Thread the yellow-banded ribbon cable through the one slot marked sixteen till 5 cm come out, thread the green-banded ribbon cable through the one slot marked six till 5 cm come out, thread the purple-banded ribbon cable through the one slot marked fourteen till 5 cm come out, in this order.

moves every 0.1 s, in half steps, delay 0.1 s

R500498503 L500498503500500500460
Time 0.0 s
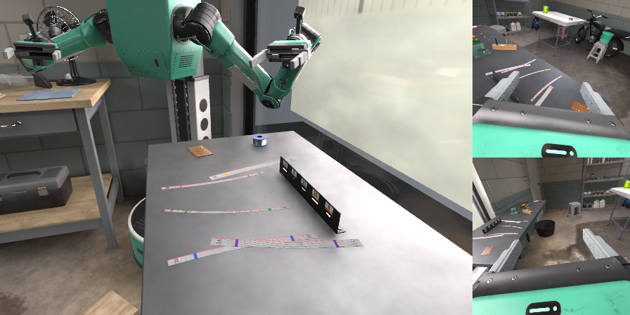C524 R350517473539510409409491460110e269529592 L522520441443525422420504559110e540563557

L496498501500500500460
L489500499500500500460
L476504497501500502460
L461506495502498506460
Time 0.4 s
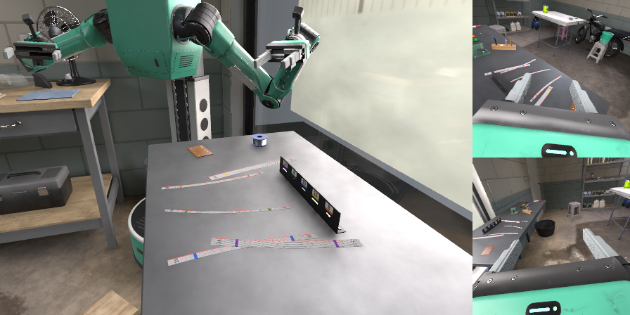C524 R350517473539510409409491460110e269529592 L520520440443525422420504559059e540563556

L448508490508496512480
L439510485514494522500
L436512482523490533500
L436512479530486543500
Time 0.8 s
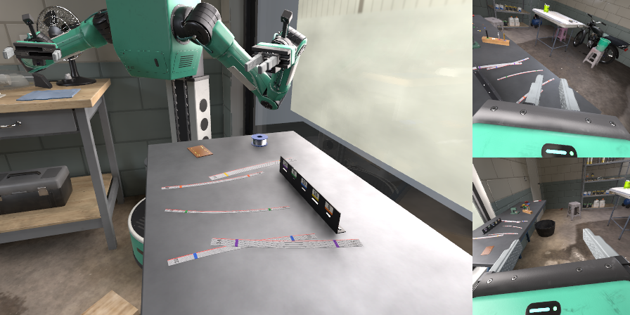C524 R350517473539510409409492460110e269529592 L509523437443525422418489556029e539564556

L436512476535484549500
L438512475536484551500
L438512472536484551500
L441512469535484549500
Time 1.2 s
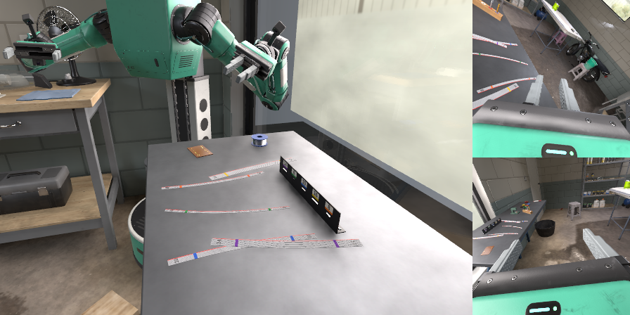C524 R350517473539510409409492460110e269529592 L496526432443525422423449539029e541564552

L443512465535484549500
L446514462538482549500
L449516460547480544500
L452520457554480538500
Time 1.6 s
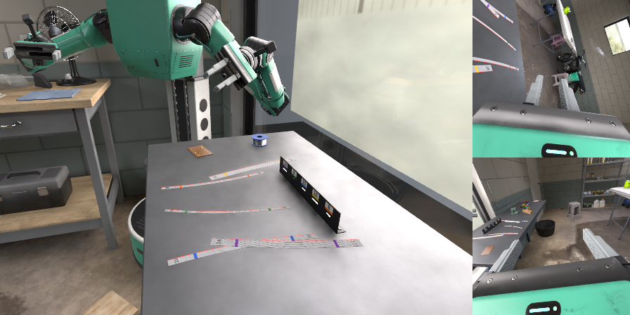C524 R350517473539510409409492460110e269529592 L484529424444527422444418512029e540567541

L455524455563476527500
L462528454571472520500
L468530451576468513500
L473532451576464511500
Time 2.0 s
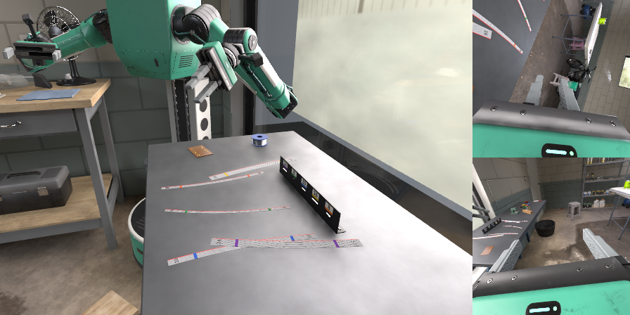C524 R350517473539510408409492460110e269529592 L474535412452557433464418455029e545559510

L481532451575458506500e526394363
L489532451572452503500
L502532453565450499500
L513532460559450494500
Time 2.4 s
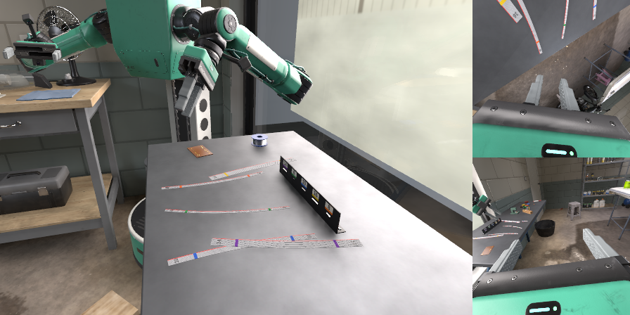C524 R350517473539510408409492460110e269529592 L471542402467582454485448416029e548542489

L523534466555450489500e490410421
L538538477552446486500e475448435
L549538489548446485500e464490449
L544534501539454484500e464510462
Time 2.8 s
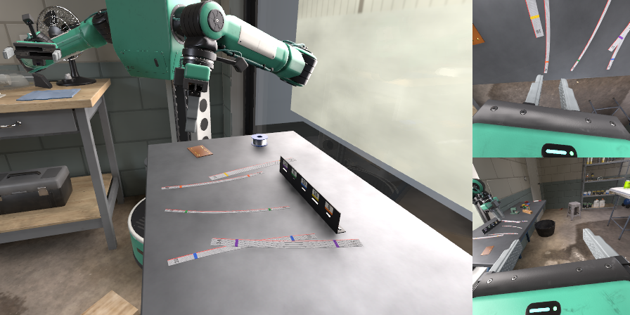C524 R350517473539510409409492460110e269529592 L478550395487597481519484403029e546525472

L533524508529464485500e478500474
L522514510519476489500e490488482
L515504508509486492500e496488490
L507500508505494496500
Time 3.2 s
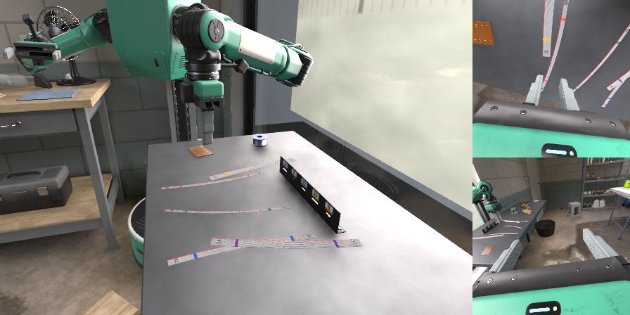C524 R350517473539510409409491460110e269529592 L485555396499600499541500409029e542524467

hold
hold
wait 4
L500496506
hold
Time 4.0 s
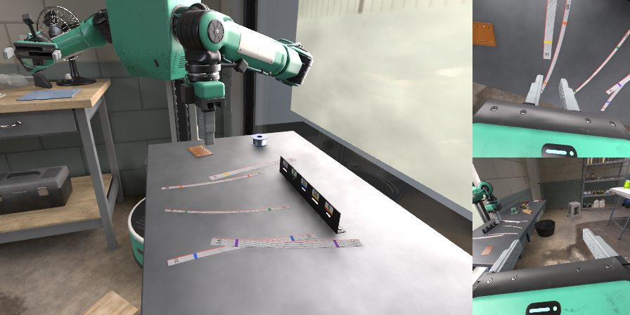C524 R350517473539510409409491460110e269529592 L485555396500600500542500409029e542523467

hold
hold
L508508512500498500500
L517520522500494500500
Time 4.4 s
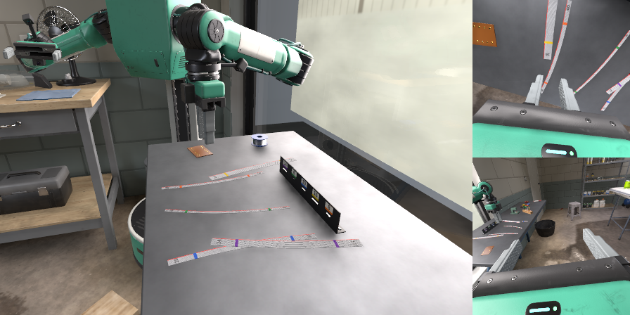C524 R350517473539510409409491460110e269529592 L485555397500600500542500409029e542523467

L529538533500492500500
L534554539500490500500
L530568537500490500500
L524570530500492500500
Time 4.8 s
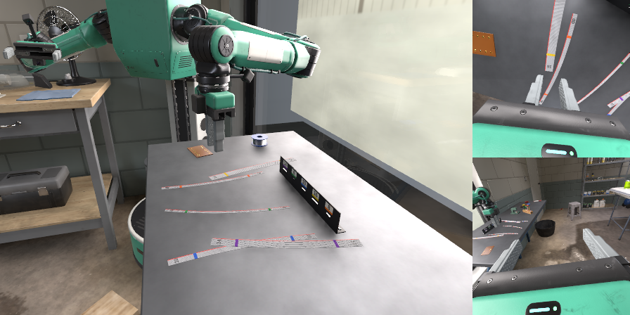C524 R350517473539510409409491460110e269529592 L491565403500600500548500412029e551515475

L516562521
L508548512500498500500
L502534506
L501522504
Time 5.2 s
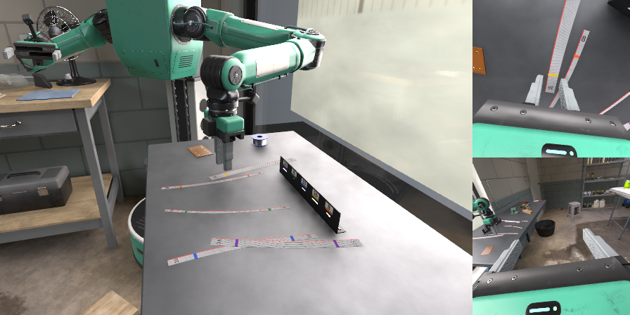C524 R350517473539510409409491460110e269529592 L493577406500600501550500414029e553515478

L501516504
L500512503
hold
hold
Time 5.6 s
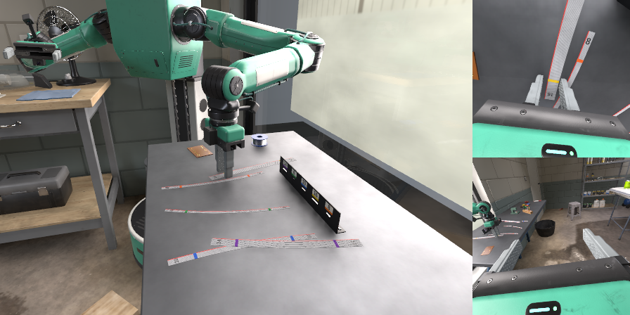C524 R350517473539510409409491460110e269529592 L494581407500600501550500414029e553516478

hold
L500502503
L500506503
hold
hold
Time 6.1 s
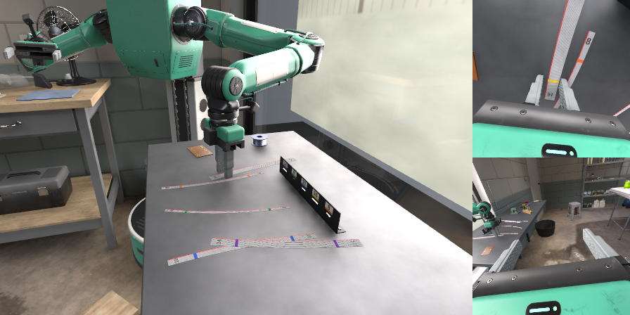C524 R350517473539510409409491460110e269529592 L494581407500600500550500414029e553516478

hold
L497502500
L495500497
L485498489
L477498486
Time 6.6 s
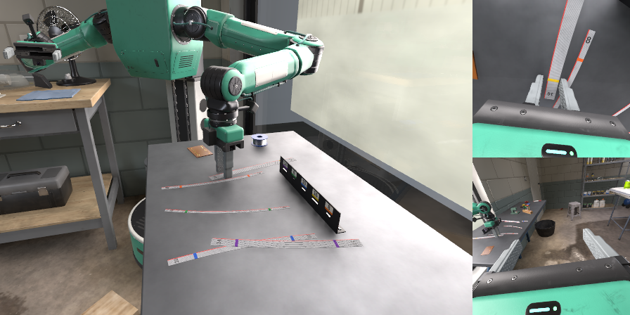C524 R350517473539510409409491460110e269529592 L493581406501600500550500414029e552517477

L475500487
L479500492
L487502498
L496504501
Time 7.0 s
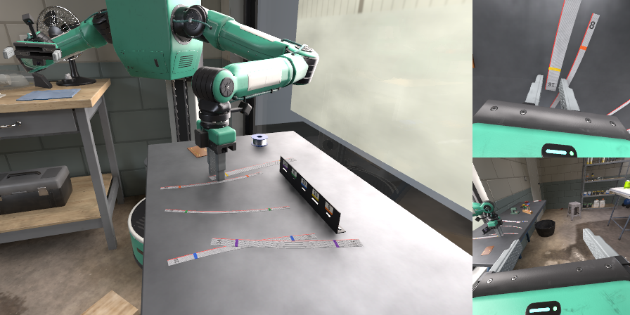C524 R350517473539510409409491460110e269529592 L489581403500600500551500414029e548524475

hold
L498504501500500500488
hold
hold
L500504503500500503496
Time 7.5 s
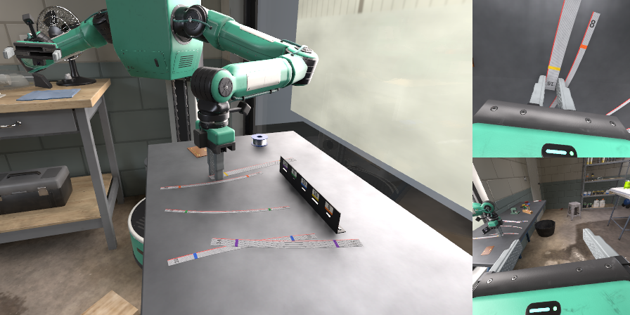C524 R350517473539510409409492460110e269529592 L489581403501600500551500414019e548525475

hold
hold
hold
hold
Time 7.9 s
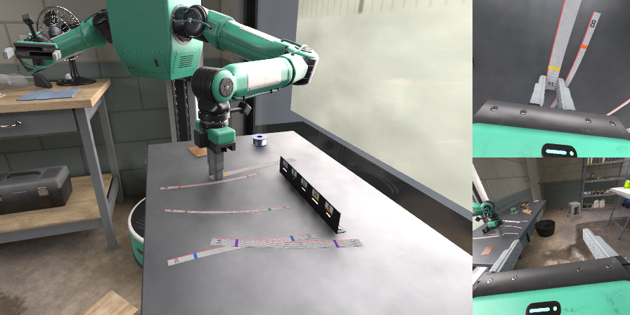C524 R350517473539510409409492460110e269529592 L489581403500600500551500414019e548524475

L494494502
L487482503
L464466502
L443460502
L425472499
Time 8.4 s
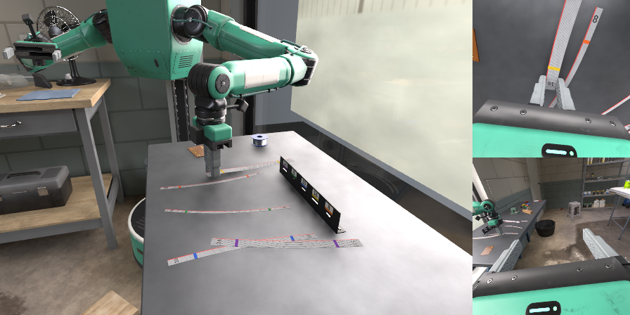C524 R350517473539510409409491460110e269529592 L484577403499600500551500414019e545527472

L418486492
L418496479
L423498469500496500500
L432498456500492500500
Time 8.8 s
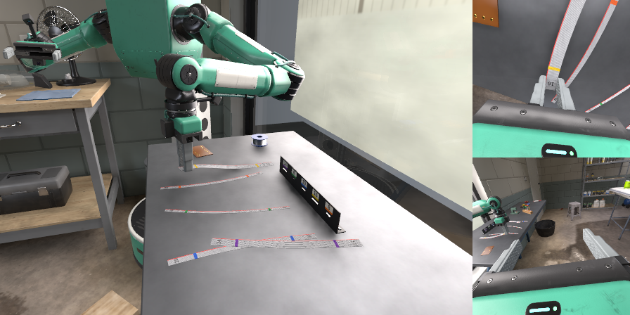C524 R350517473539510409409492460110e269529592 L469574401500600500551500414019e535535465

L449498441499492498500
L475498429499492498500
L499502426499490498500
L514516440498490501500
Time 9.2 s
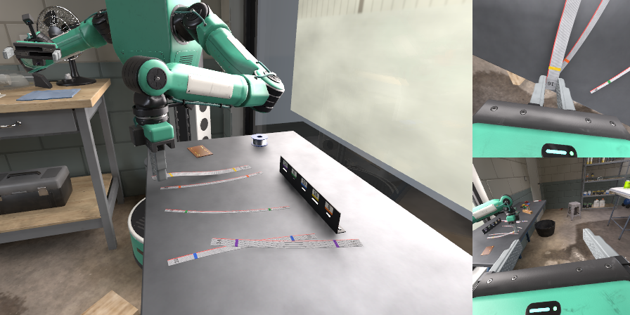C524 R350517473539510409409492460110e269529592 L458574389500600501556500417019e519540456

L520530459498494501500
L516532478
L509522492
L503510500
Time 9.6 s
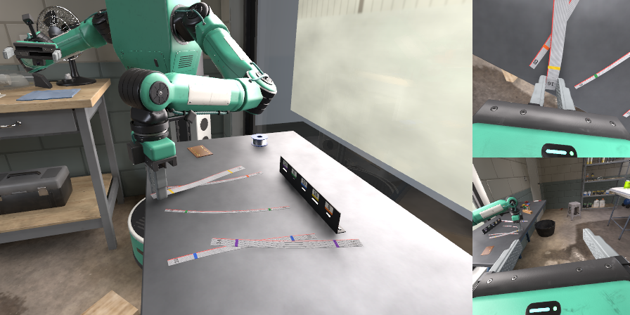C524 R350517473539510409409492460110e269529592 L461579379500600501560501420019e514540453

hold
hold
L500500503500498500511
hold
